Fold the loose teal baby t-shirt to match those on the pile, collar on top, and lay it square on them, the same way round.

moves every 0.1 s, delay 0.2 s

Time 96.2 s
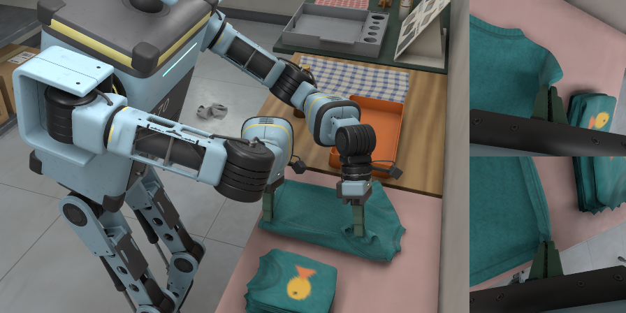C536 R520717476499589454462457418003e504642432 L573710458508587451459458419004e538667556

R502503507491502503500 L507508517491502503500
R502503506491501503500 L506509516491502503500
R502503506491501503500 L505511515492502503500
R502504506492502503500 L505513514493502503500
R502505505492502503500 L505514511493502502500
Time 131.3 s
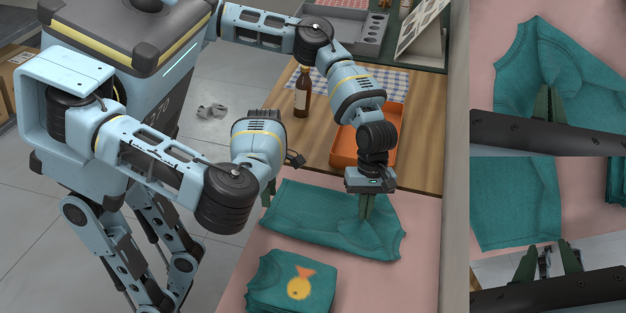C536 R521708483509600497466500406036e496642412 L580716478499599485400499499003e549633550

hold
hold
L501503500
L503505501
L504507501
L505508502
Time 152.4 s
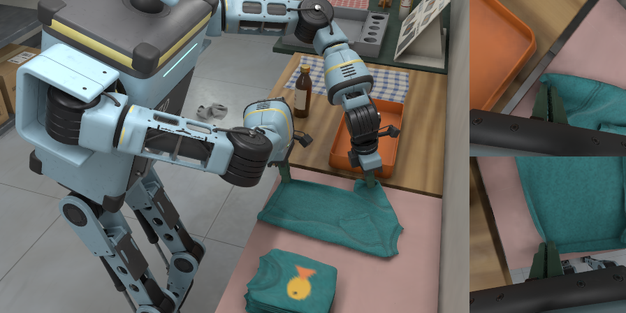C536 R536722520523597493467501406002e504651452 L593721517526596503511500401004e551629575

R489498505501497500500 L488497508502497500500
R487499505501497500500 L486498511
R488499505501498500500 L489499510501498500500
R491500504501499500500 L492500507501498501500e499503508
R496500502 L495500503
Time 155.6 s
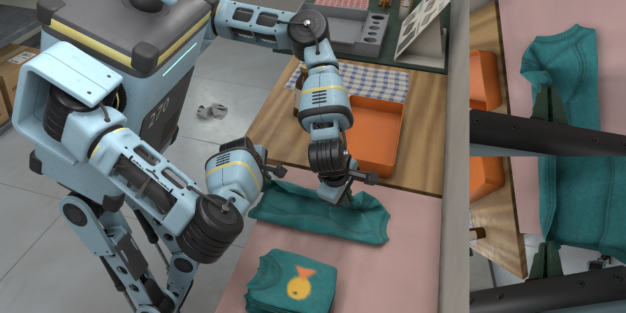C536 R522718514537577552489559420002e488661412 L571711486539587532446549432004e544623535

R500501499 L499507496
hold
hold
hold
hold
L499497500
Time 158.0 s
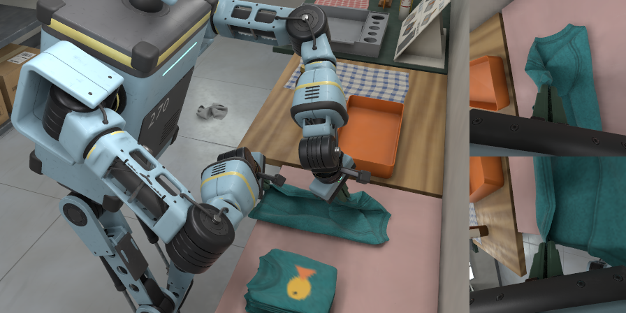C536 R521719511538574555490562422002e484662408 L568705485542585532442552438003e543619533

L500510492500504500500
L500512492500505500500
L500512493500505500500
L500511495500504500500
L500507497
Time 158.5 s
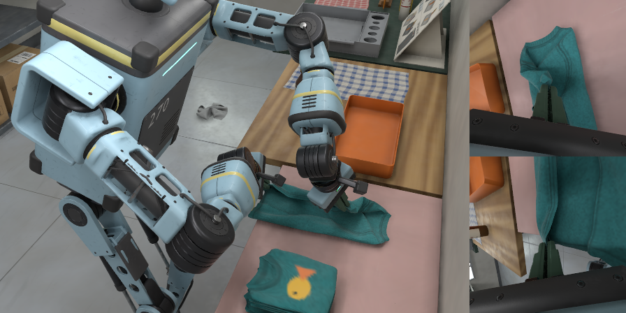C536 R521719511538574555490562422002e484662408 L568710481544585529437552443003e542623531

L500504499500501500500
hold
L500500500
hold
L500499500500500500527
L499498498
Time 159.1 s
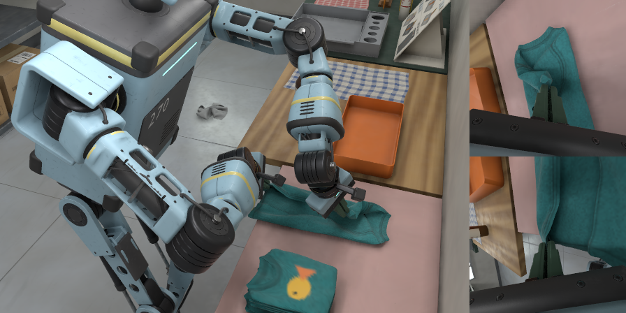C536 R521719511538574555490562422002e484662408 L568713480545585528435553445003e541625529

L499497497
L497494494
L495491493
L495490492498502502500
L495491492495503504500
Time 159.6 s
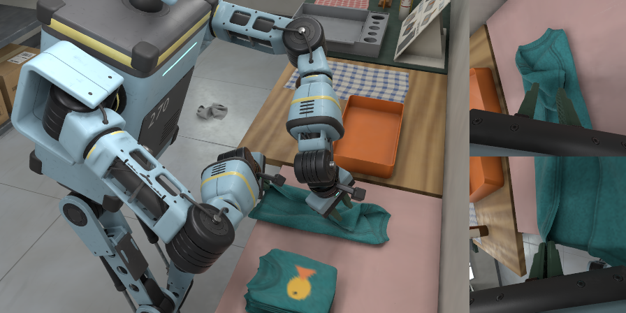C536 R521719511538574555490562422002e484662408 L567711478545585528435552444030e541625529

L496490493494504505500e505489508
L496490494494504505500
L496492495496504504500
L497494496497503503500
hold
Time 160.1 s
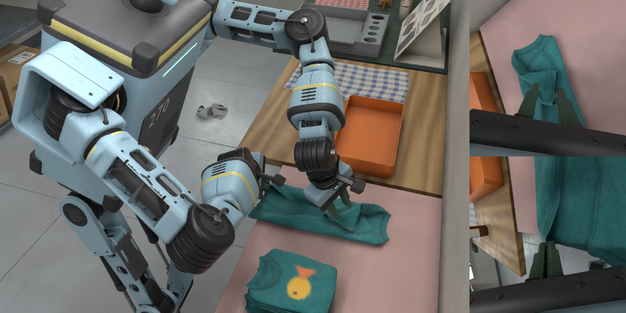C536 R521719511538574555490562422002e484663407 L565706474541590518429543444030e542620532

hold
hold
L503500504499501501494
L505500510497502502500
L507500516496503504500
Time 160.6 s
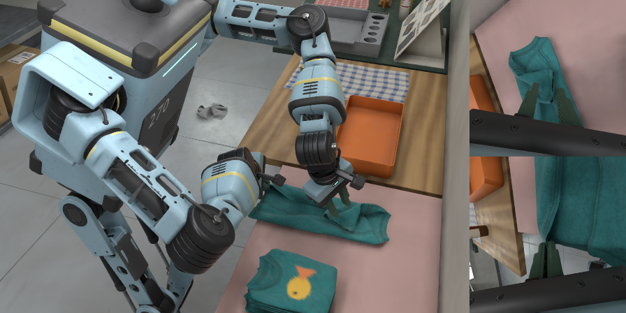C536 R521719511538574555490562422002e484662407 L564704473539591515427540445030e543619533

L509500519495504506500
L510501519495505506500
L510501518495505506500e508497531
L510502517494505506500
L511502517494505506500
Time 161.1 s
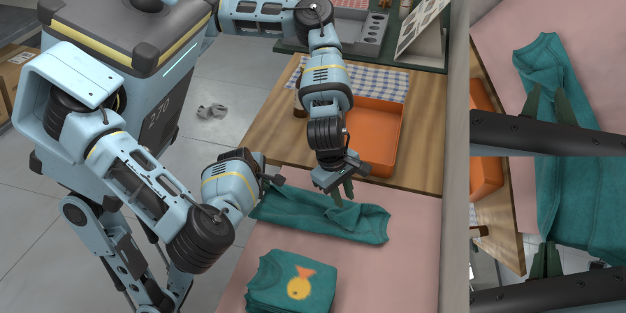C536 R521719511538574555490562422002e484662407 L568704481532595505420530448024e548618547

L511503516495505506500
L512503515495505506500
L513507515495505507500
L514510515495506507500
L514513512496506508500
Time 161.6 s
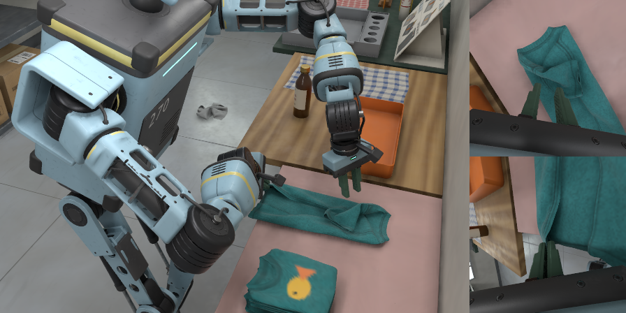C536 R521719511538574555490562422002e484662408 L574706490521598493413515454024e551619563

L512515507496505507500
L510517500497503505500
L508517494499502502500e499512490
L507513487e499508483
L507508484
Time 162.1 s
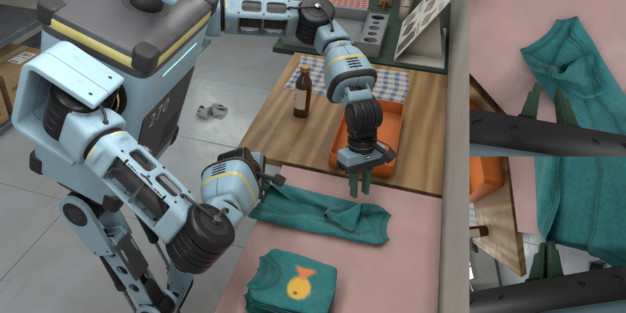C536 R521719511538574555490562422002e484662408 L581713495507598484408500461024e551628570

L507507482
L508506482
L506507486
L504505491
L502502495
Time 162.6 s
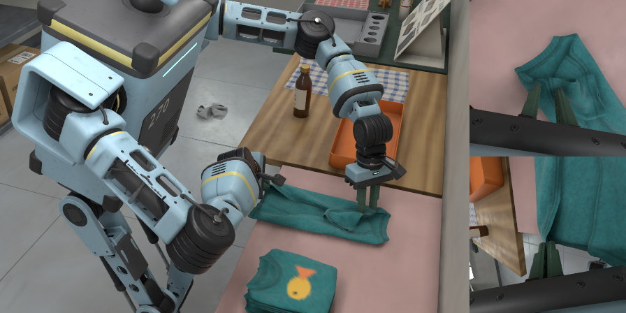C536 R521719511538574555490562422002e484663407 L585718487506599484407500462024e550633559

L500501498
hold
hold
R499498497500500500520 L501497500
R498495494 L501494501
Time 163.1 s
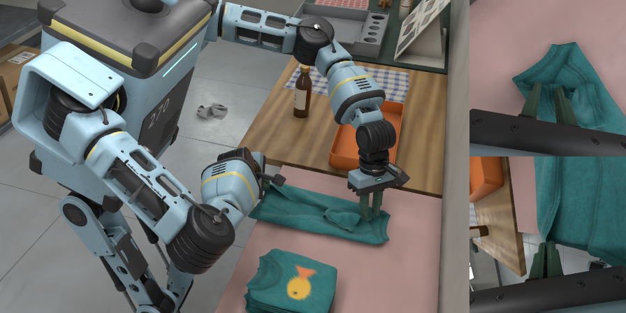C536 R521719511538574555490562422002e484663407 L586720484506599484407500462024e550635556

R497492491500501500500 L500491501
R496491489499502500500 L500489501
R497489488498504501500 L501488501
R497489489497505501500 L502489501
R498491491497505501500 L501493500
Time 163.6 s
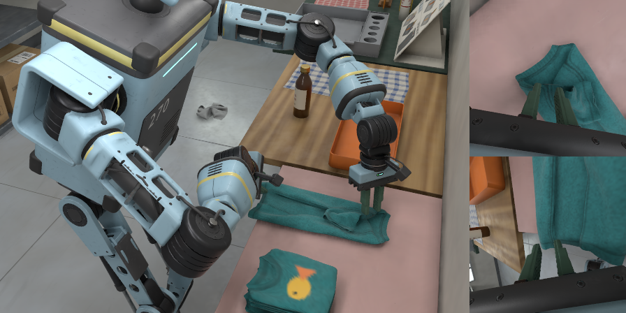C536 R520715507539575553488562422022e483661404 L586715485506598484407500462024e550633557

R499493494498503501500 L501496500
hold
R500499499
L500500500
hold
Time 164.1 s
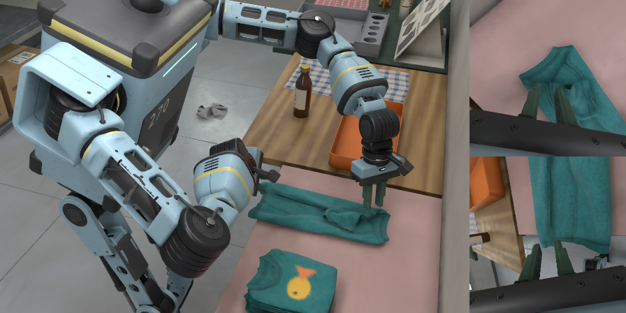C536 R519711503541577549483559421022e482658402 L586713485506599484407500462024e550631558

R501500500500501500523 L500500500500500500521
R503497495499504501500 L501499501499501500500
R505494490498506502500 L502498501
R508490485497510504500 L502497502499502500500
R511488480497513505500 L503497502499503499500
R512488479496514506500 L504497503499504499500
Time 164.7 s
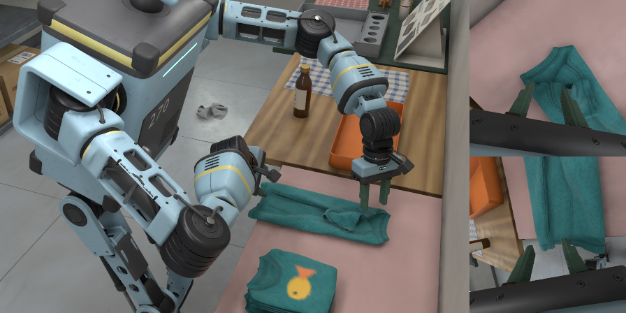C536 R521710500542579544476557421045e483658401 L587712485506598483407499463045e551631559

R513490479496515506500 L503497502499504500500e500496503
R515493481497515506500 L503498502498503500500
R515496483498514506500 L503499502498503499500
R516497485499514506500e505492501 L503500503499503499500
R516498486501515506500 L503500503499503500500
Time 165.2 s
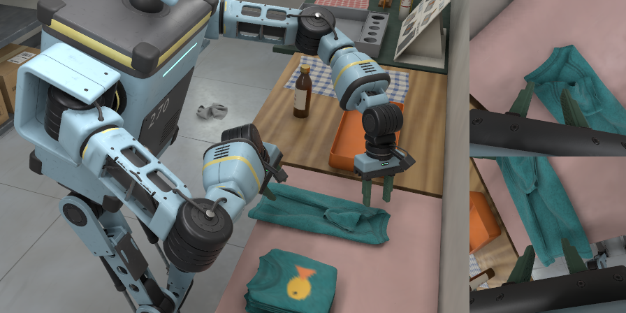C536 R528704489543586528449548429045e484653400 L589711487506598480405499470045e551630561

R516498485502515506500 L503500502499503500500
R515499485502514506500 L503500502499503500500
R516499486502515505500 L502500502
R517499487502515505500 L502500502499502500500
R517499487503514506500 L502500502499503500500
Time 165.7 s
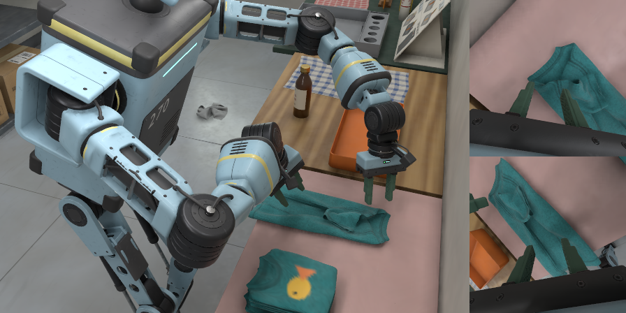C536 R536703481539590518427542447045e485650400 L590710488505597478403499475045e551631563

R517499487503514506500 L503500502499503499500
R517499488502515506500 L503501502499503499500
R518499490502515506500 L502500502499503500500
R519499490502514506500 L502500502499502500500
R518500490502514505500 L502500501499502500500
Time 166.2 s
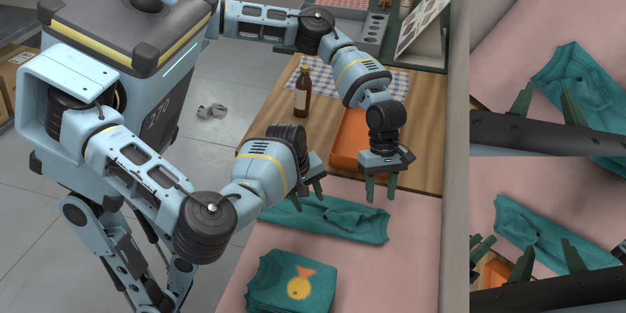C536 R546703474533594513410535472045e487650402 L591711489505597476402500480045e551632564

R518500492503514505500 L502500500499503500500
R519501493505514505500 L502500501
R520501493506514504500 L502500501499502500500
R519502493507514503500 L502501501499503500500
R519503494507514503500 L502501501
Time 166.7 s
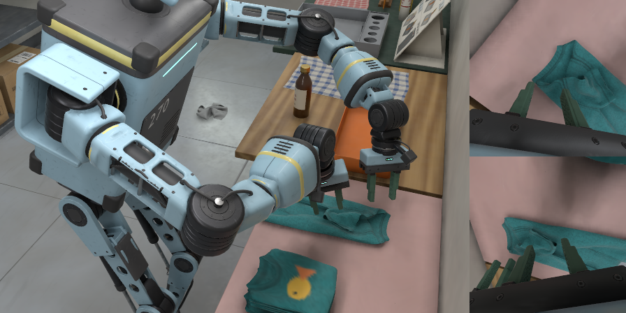C536 R556703469526596512403526500045e490650406 L593711490503597474401499485045e551633565

R519505494507514503500 L502501501500502500500
R520506494507514502500 L502501501499503499500
R520506494507514502500 L501502500
R520506495507514503500 L501502500500502500500
R520507495507514503500 L502501501500502500500
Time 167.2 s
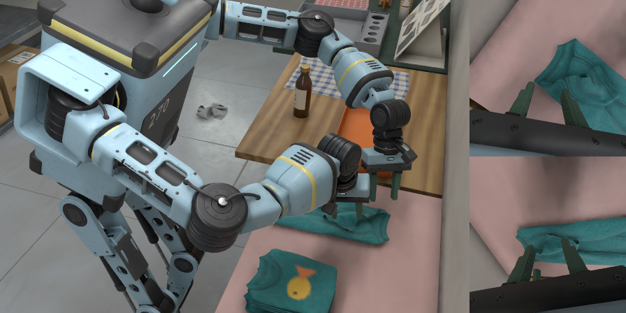C536 R567705466524595518406519529045e491652410 L594711490503596472401500490045e551634565

R520509496507514503500 L502502501499502500500
R521509496507514503500 L502502501499502500500
R521509497507513503500 L501502500499503500500
R521508498507513502500 L501502500
R517508498505511502500 L501502500500502500500
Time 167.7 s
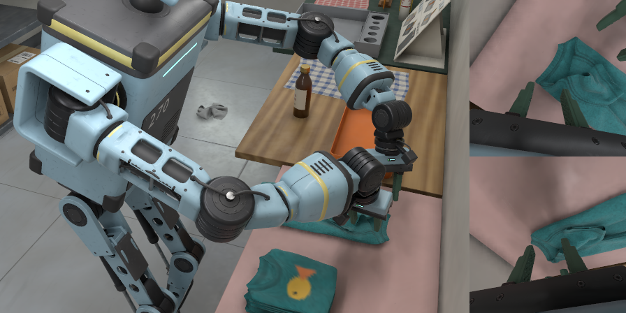C536 R578710463524594524416507554045e495654417 L594712491502596471400500493045e551635565

R512505499504508501500
R507502499502504500500
R502501500
hold
hold
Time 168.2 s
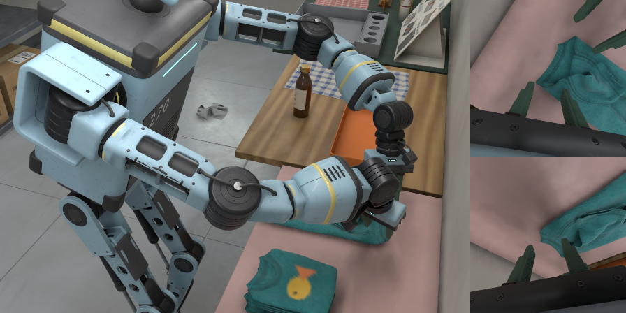C536 R585713463525593528425500567045e498654425 L595713490501596471400500496045e551636565

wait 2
R501503500500500500496 L500501499500500500510
R502506501499500501500 L499503497
R503509502 L498505495
R504511503499500501500 L498506494
R503513502498500501500 L499508495
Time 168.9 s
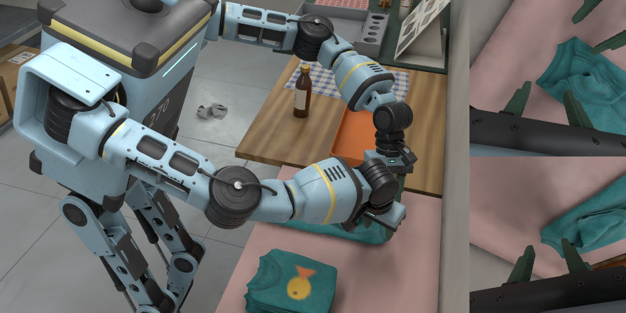C536 R585714463525593528425500566045e498654426 L595713490501596471400500496055e550637564

R502513501 L499509496
R501513500 L499510497
R500513500 L498511497
R500511500 L499510499
R500508500 L500508500
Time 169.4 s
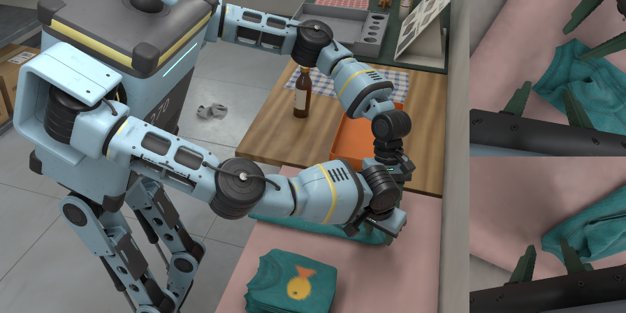C536 R587721464524594526425500566041e500655433 L594718487501596471400500496055e550640561

L500505500
hold
hold
hold
L501500501
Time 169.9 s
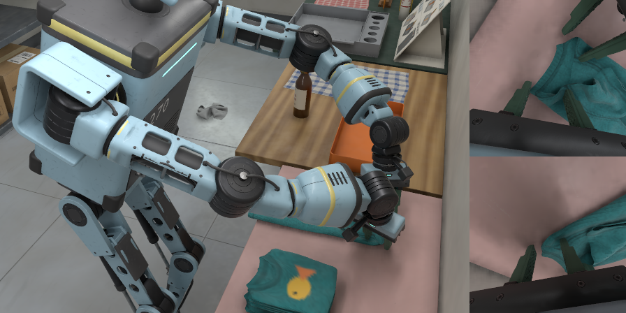C536 R587724464524594526425500566041e500656435 L593721487501596471400500496055e549642560

L502500503e501496502
L503500506e501496504
L503499508
L503500508
L503500508
L503500508
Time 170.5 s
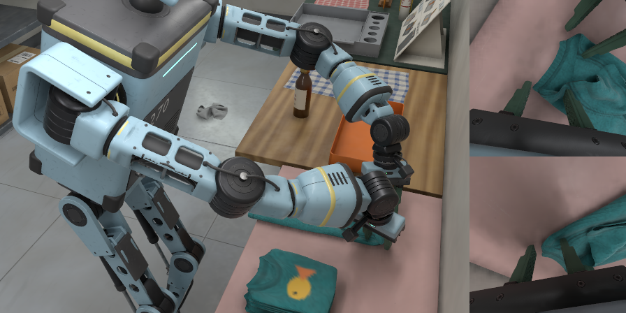C536 R587724464524594526425500566041e500656435 L594721489501596471400500496055e549641561

L503500508
L502500506
L502500504
L502500502
hold
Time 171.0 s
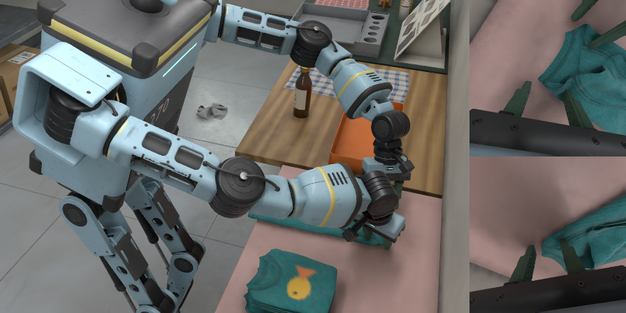C536 R587724464523594526425500566041e500656435 L596721493501596471400500496055e550641565

hold
L500501499500503500493
L500501498500506500500
L501502497501509500500
L501502497501510500500
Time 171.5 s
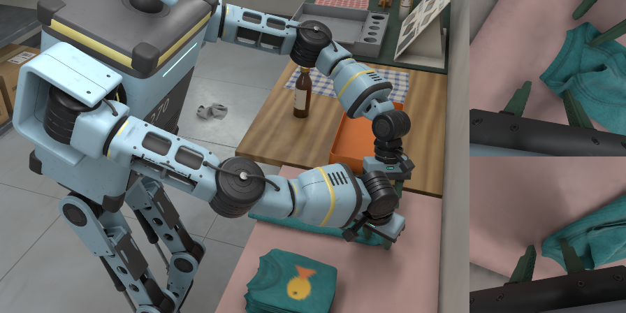C536 R587724464524594526425500566041e500656435 L596721494500596471400500498048e550641565

L501504498501509500500
L500505499501506500500
L500505500500504500500
L500504500
L501503500
